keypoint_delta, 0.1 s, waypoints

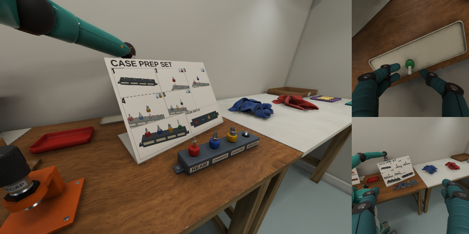R 298 -193 -126, -19 35 92, 98 4 19, 126, tips 0 -75 146, 12 74 147, -12 74 147. L -216 164 591, 0 100 0, -100 0 1, 41, tips 0 30 146, 12 -29 146, -12 -29 146. Head 41 22. Camera 237, 0 38 92, 100 0 0

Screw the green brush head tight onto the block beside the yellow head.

R500500500 L500540502496500501505500499t500500500i500500500m500500500 E497499
